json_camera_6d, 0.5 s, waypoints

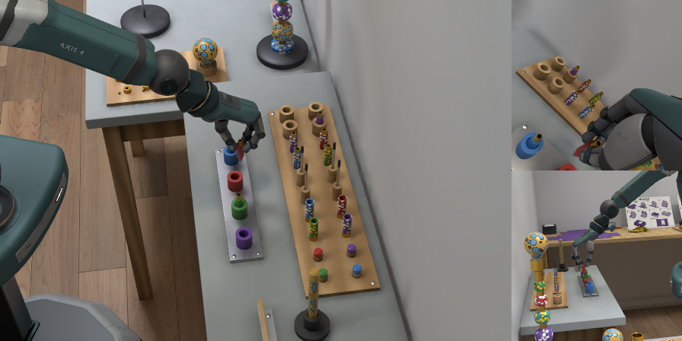R -30 -49 1572, 3 68 73, 98 -16 10, 5, tips 16 37 124, 24 55 125, 7 57 126. Base. Camera 1210, -2 -68 -73
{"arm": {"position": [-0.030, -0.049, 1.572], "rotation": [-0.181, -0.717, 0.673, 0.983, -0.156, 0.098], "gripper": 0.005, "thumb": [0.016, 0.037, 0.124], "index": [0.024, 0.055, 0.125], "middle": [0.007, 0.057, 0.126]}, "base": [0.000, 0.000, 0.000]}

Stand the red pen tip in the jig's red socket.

{"arm": {"position": [-0.041, -0.024, 1.576], "rotation": [-0.162, -0.718, 0.677, 0.987, -0.134, 0.093], "gripper": 0.000, "thumb": [0.015, 0.045, 0.121], "index": [0.023, 0.052, 0.124], "middle": [0.006, 0.051, 0.123]}, "base": [0.000, 0.000, 0.000]}
